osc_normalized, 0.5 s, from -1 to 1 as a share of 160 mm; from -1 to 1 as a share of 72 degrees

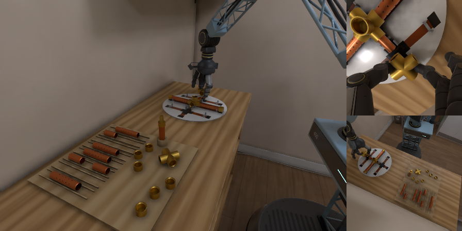R 625 -400 57, 2 -2 -100, 50 -87 3, 43, tips 0 -36 175, 30 95 176, 0 31 178, -30 95 176. Base. Camera 498 631 437, 25 -85 -47, -96 -29 1

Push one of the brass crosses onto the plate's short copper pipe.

[0.011, 0.006, -0.059, 0.000, 0.000, 0.007, 0.62, 0.000, 0.000, 0.000, 0.000, 0.000, 0.000, 0.000, 0.000, 0.000, 0.000, 0.000, 0.000, 0.000, 0.000, 0.000]
